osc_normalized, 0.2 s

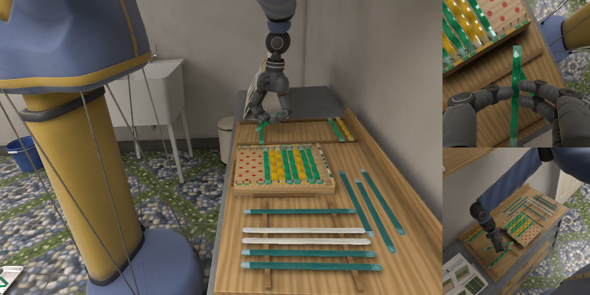R 587 163 85, -11 -7 -99, -94 33 8, 7, tips 0 -16 159, 15 13 160, -15 13 160. Base. Camera 797 -789 499, -34 82 -46, 94 34 -9

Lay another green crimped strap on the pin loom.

[0.008, -0.137, 0.009, 0.003, 0.004, -0.608, 1.00, 0.000, 0.000, 0.000, 0.000, 0.000, 0.000, 0.000, 0.000, 0.000, 0.000, 0.000, 0.000]
